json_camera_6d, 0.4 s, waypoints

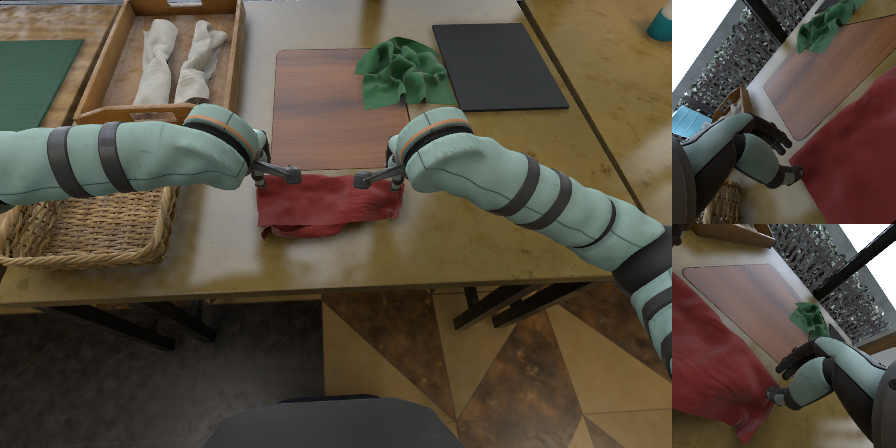R 95 -76 548, -1 48 88, 2 -88 48, 21, tips 13 23 104, 17 57 105, 3 57 105. L -122 -85 550, -2 46 89, 5 89 -46, 26, tips 13 -20 104, 18 -59 105, 4 -58 105. Base. Head -3 46. Camera 483, 1 -48 -88
{"right": {"position": [0.095, -0.076, 0.548], "rotation": [-1.000, -0.019, -0.003, 0.015, -0.875, 0.483], "gripper": 0.021, "thumb": [0.013, 0.023, 0.104], "index": [0.017, 0.057, 0.105], "middle": [0.003, 0.057, 0.105]}, "left": {"position": [-0.122, -0.085, 0.550], "rotation": [0.998, -0.040, 0.038, 0.053, 0.887, -0.458], "gripper": 0.026, "thumb": [0.013, -0.020, 0.104], "index": [0.018, -0.059, 0.105], "middle": [0.004, -0.058, 0.105]}, "base": [0.000, 0.000, 0.000], "head": [-0.052, 0.801]}

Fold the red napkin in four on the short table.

{"right": {"position": [0.096, -0.073, 0.550], "rotation": [-1.000, -0.029, 0.002, 0.026, -0.875, 0.484], "gripper": 0.023, "thumb": [0.013, 0.021, 0.104], "index": [0.017, 0.058, 0.106], "middle": [0.003, 0.058, 0.106]}, "left": {"position": [-0.122, -0.082, 0.552], "rotation": [0.998, -0.036, 0.045, 0.053, 0.888, -0.456], "gripper": 0.027, "thumb": [0.013, -0.020, 0.104], "index": [0.018, -0.059, 0.105], "middle": [0.004, -0.059, 0.105]}, "base": [0.000, 0.000, 0.000], "head": [-0.051, 0.801]}
